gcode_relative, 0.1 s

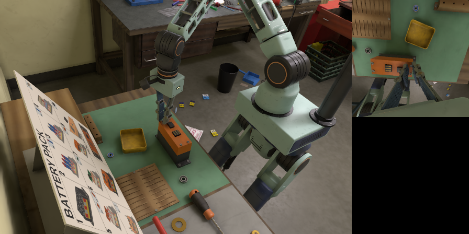R 382 -157 117, -1 1 -100, 33 -94 -1, 14. Base. Camera 790 469 795, -44 -60 -67, -85 51 11

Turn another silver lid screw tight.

G91 G1 X-0.3 Y0.2 Z-1.7 A0.0 B0.0 C0.2 S0.0
